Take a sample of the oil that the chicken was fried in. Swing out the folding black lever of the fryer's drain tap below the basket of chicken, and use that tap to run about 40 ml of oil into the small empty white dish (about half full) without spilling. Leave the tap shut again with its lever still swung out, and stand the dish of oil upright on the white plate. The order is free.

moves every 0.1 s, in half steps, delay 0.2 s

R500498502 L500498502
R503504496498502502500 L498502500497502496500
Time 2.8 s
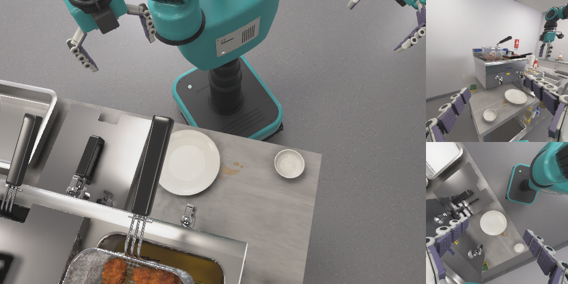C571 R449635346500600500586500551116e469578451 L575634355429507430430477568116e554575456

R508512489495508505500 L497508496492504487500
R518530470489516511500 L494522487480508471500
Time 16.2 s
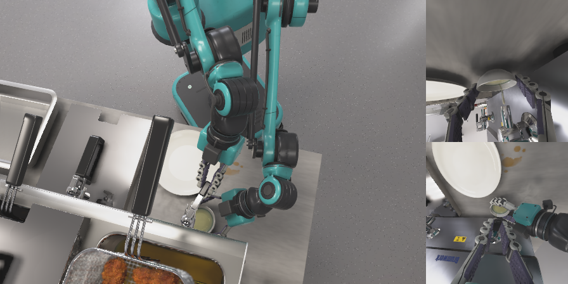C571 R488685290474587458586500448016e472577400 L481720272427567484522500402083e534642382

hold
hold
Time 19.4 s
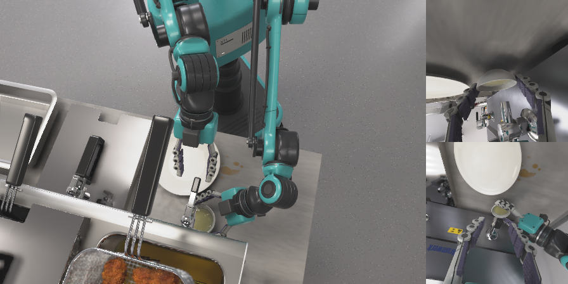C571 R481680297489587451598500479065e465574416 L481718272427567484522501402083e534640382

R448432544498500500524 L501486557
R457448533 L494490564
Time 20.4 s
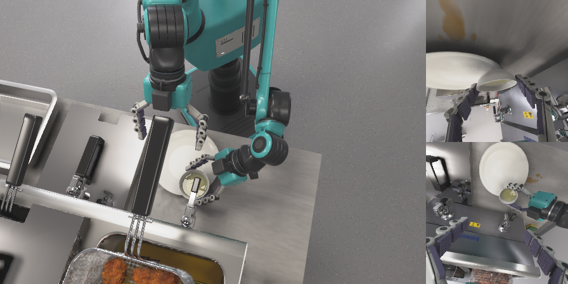C571 R469664308490587451598500479116e461575439 L477715297427567483522500403083e532616393

L475498565
L479500556
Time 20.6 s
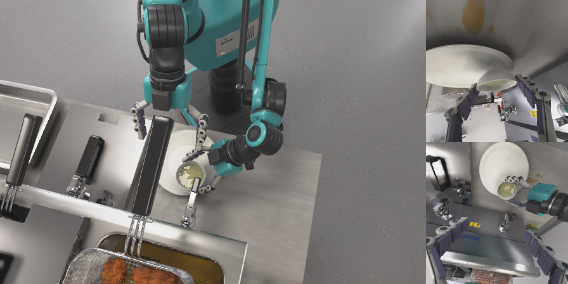C571 R469664308489587451598500479116e461575439 L474715303427567483522500403083e531612395

L485500540
L490500527
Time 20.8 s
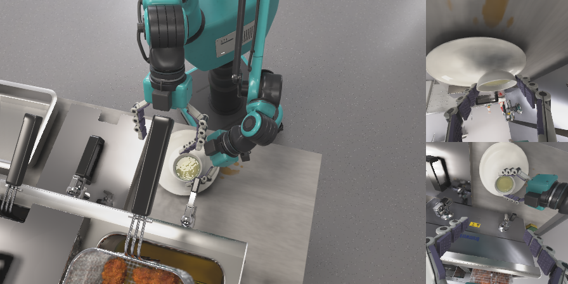C571 R469664308489587451598500479116e461575439 L472715309427567483522500403083e530610397

L496498516
hold
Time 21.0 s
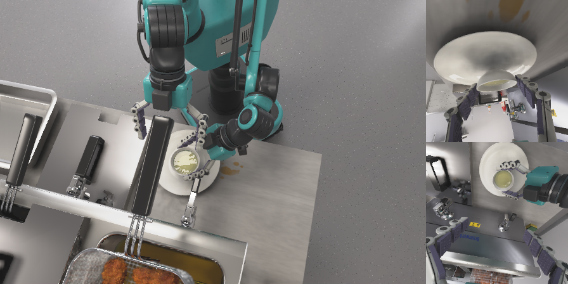C571 R470664308489587451598500479116e461575438 L470715313427567484522500403083e529608399

hold
hold
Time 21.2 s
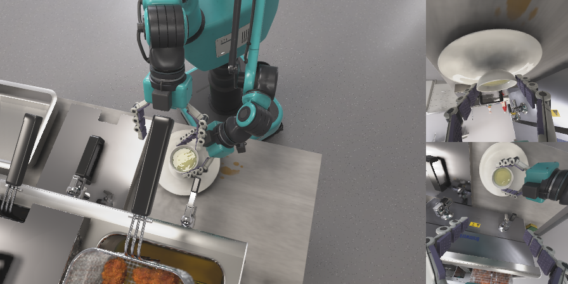C571 R469664308489587451598500479116e461575438 L470715314427567484522500402083e528608399

hold
hold
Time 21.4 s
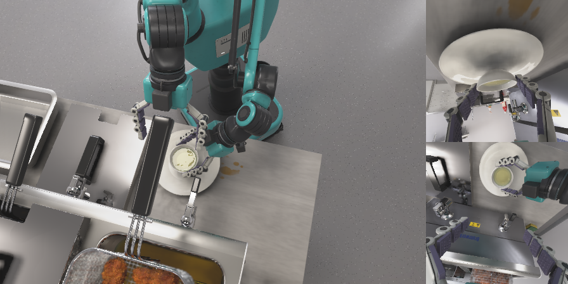C571 R470664308489587451598500479116e461575438 L470715314427567484522500402083e528607399

L502498502
L502502502
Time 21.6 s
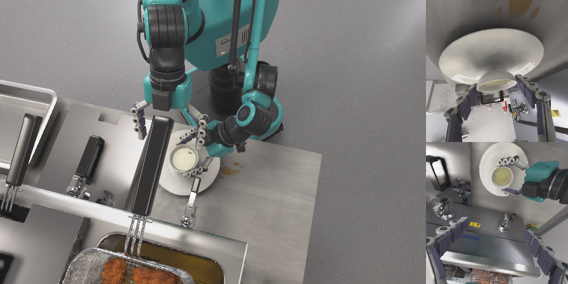C571 R469664308489587451598500479116e461575438 L470715314427567484522500402083e528607399

L502508502
L500514502
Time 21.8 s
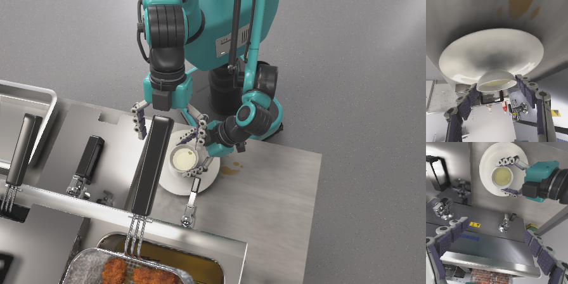C571 R469664308489587451598500479116e461575438 L470715314427567484522500402083e528608399

L500516502
L500516502
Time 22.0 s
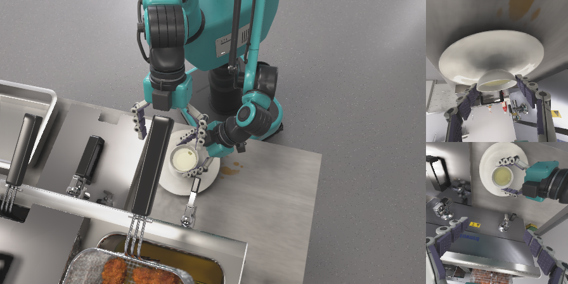C571 R469664308489587451598500479116e461575439 L470716314427567484522500402083e528608399

L502510502
L501506504
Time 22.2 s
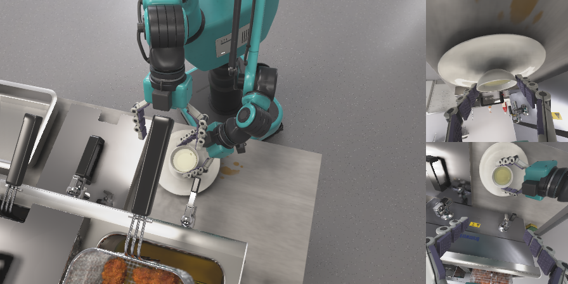C571 R470664308489587451598500479116e461575439 L470718314427567484522500402083e528609398

hold
hold
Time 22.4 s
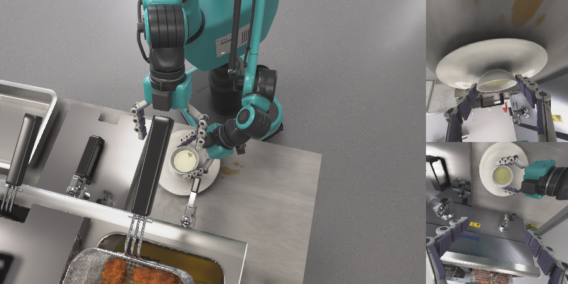C571 R469664308489587451598500479116e461575439 L470719314427567484522500402083e528610397

hold
hold
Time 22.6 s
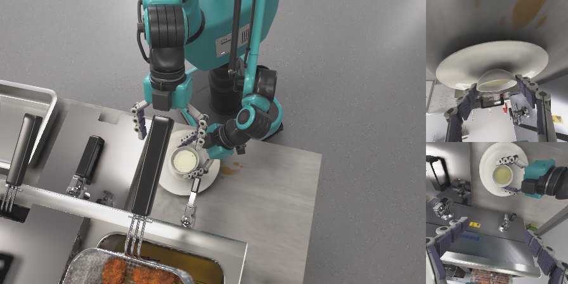C571 R470664308489587451598500479116e461575439 L470720314427567484522500402083e528610397

L500498502500500500521
hold
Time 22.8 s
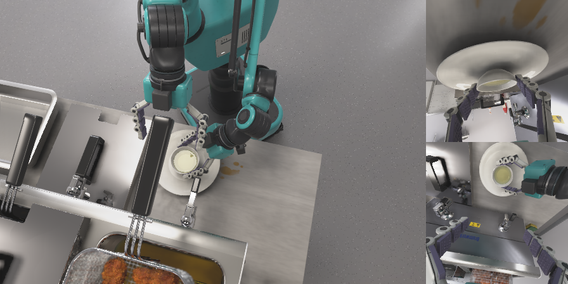C571 R470664308489587451598500479116e461575438 L470720314427567484522500402083e528610397

hold
hold
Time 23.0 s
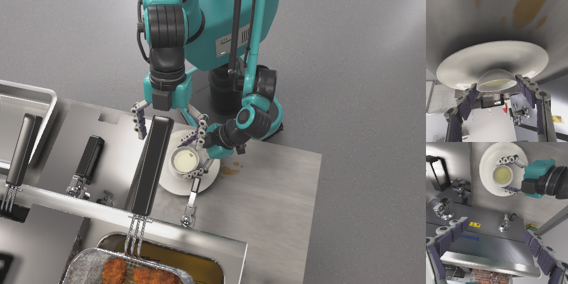C571 R470664308489587451598500479116e461575438 L470720314427567484522500402084e528610397

hold
hold
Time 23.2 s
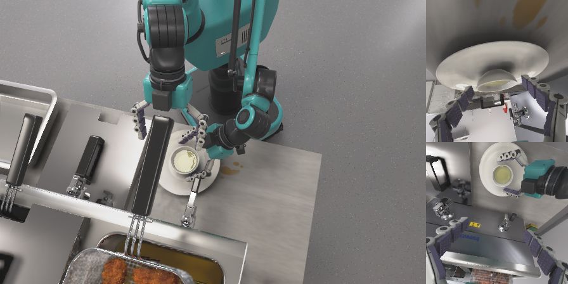C571 R469664308489587451598500479116e461575438 L470720314427567484522500402104e528610397

L504494503
L507490505
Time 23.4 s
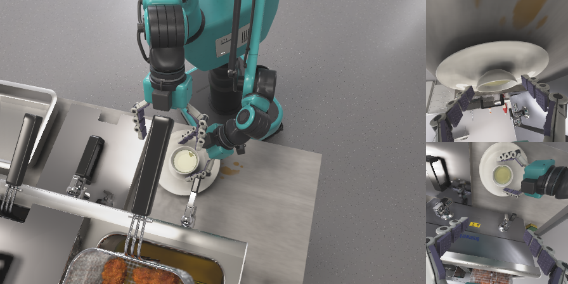C571 R469664308489587451598500479116e461575438 L470720314427567484522500402104e528611397

L517482506
L527472510
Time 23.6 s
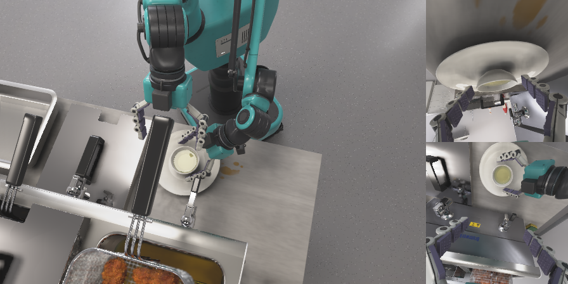C571 R469664308489587451598500479116e461575438 L470720314427567484522500402104e528610397

L539458511
L549446514
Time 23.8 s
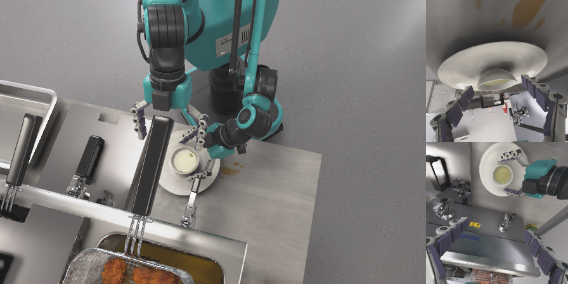C571 R469664308489587451598500479116e461575438 L471719314427567484522500402104e529610397

L556432515500500500506
L560420518
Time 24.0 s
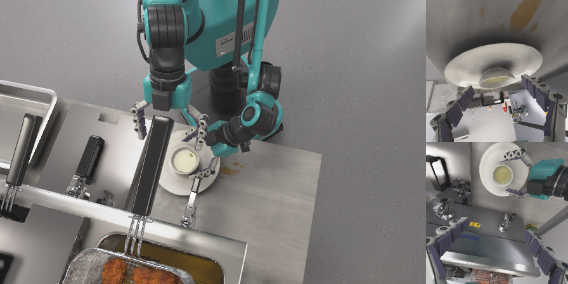C571 R469664308489587451598500479116e461575438 L474717315427567484522500402104e530607399

L558414518500500500510
L553416515
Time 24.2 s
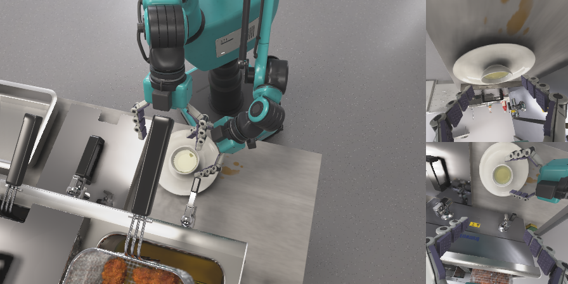C571 R470664308489587451598500479116e461575438 L478711316427567484522500402104e533604402

L543428512
L531446508
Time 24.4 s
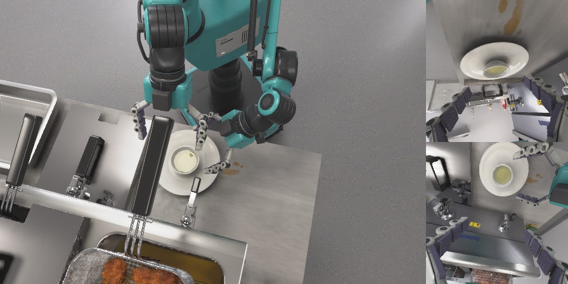C571 R470664308489587451598500479116e461575438 L483705317428567484522500402115e535599406

L519466507
L509482505
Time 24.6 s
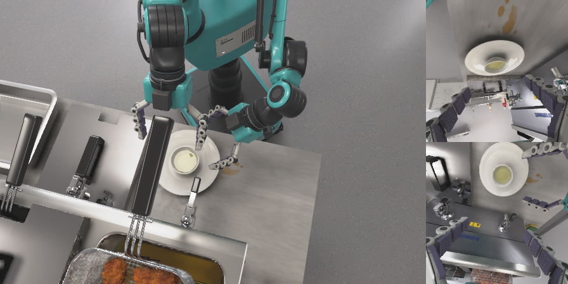C571 R470664308489587451598500479116e461575438 L488698318428567484522500402114e537595410

hold
hold
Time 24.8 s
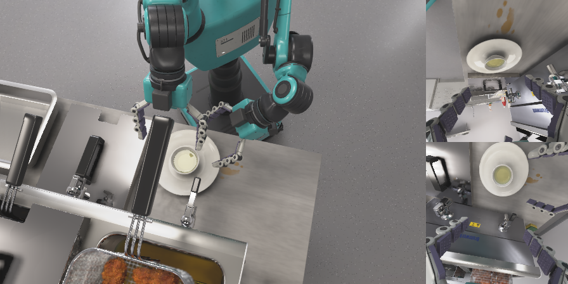C571 R470664308489587451598500479116e461575438 L489695318428567484522500402114e538593412

hold
hold
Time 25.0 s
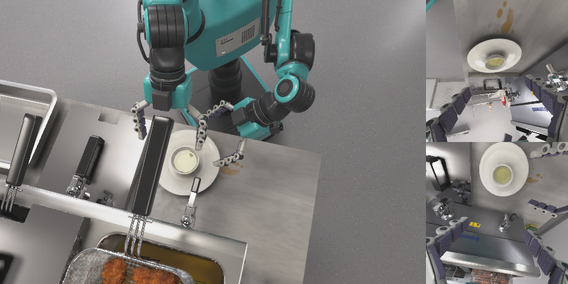C571 R469664308489587451598500479116e461575438 L490694319428567484522500402114e538593412

hold
hold
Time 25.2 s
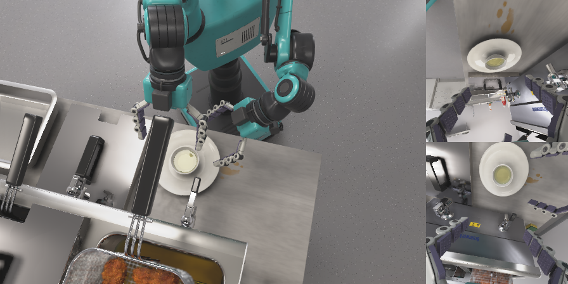C571 R469664308489587451598500479116e461575438 L490694319428567484522500402114e538593412

hold
hold
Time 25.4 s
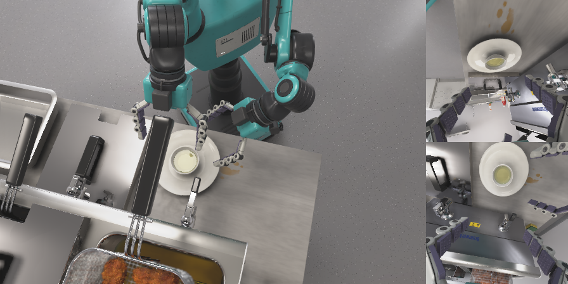C571 R470664308489587451598500479116e461575438 L490694319427567484522500402114e538593412

hold
hold
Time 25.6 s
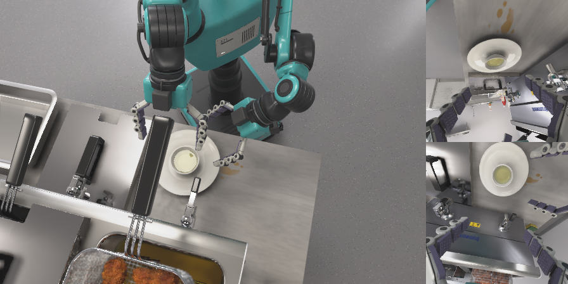C571 R470664308489587451598500479116e461575438 L490694319427567484522500402114e538593412

hold
hold
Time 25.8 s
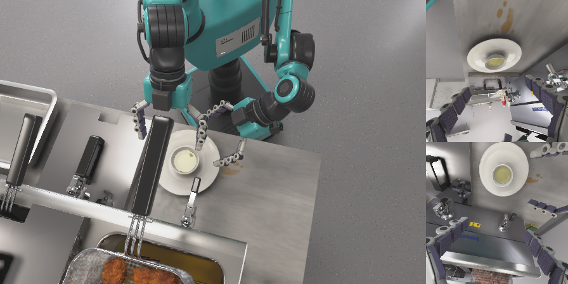C571 R470664308489587451598500479116e461575438 L490694319427567484522500402114e538593412

hold
hold
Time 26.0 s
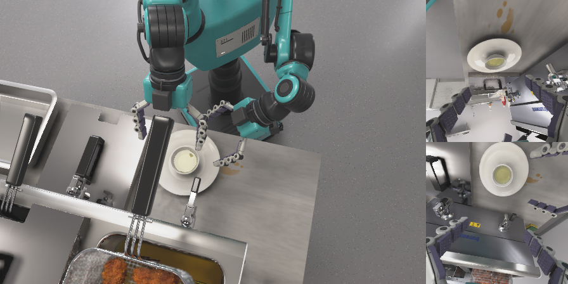C571 R470664308489587451598500479116e461575438 L490694319427567484522500402114e538593412

hold
hold
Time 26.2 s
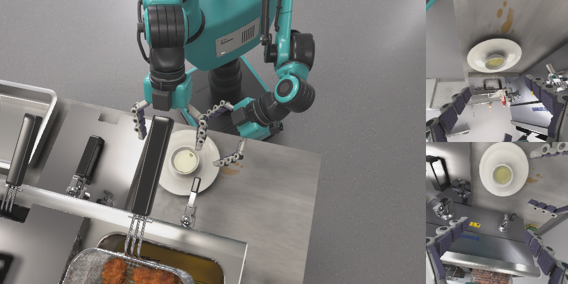C571 R470664308489587451598500479116e461575438 L490694319427567484522500402114e538593412

done
